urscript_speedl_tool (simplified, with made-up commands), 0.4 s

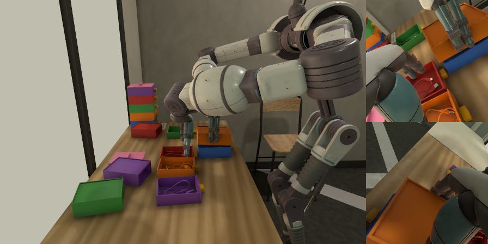R 130 406 1070, -2 100 -2, -2 -2 -100, 119, tips 22 -17 149, 30 131 153, 5 120 154. L 3 395 919, 0 100 0, 0 0 -100, 119, tips 22 20 148, 30 -136 150, 6 -136 151. Base. Camera 509, -1 31 95, 100 3 0

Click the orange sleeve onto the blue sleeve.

right: speedl(in_tool([0.008, -0.008, 0.016, 0.00, 0.00, 0.00]), a=5)
right: rq_move(25)
right: set_thumb([0.000, 0.000, 0.000])
right: set_index([0.000, 0.000, 0.000])
right: set_middle([0.000, 0.000, 0.000])
left: speedl(in_tool([0.000, 0.000, 0.000, 0.00, 0.00, 0.00]), a=5)
left: rq_move(0)
left: set_thumb([0.000, 0.000, 0.000])
left: set_index([0.000, 0.000, 0.000])
left: set_middle([0.000, 0.000, 0.000])
set_base([0.000, 0.000, 0.000])
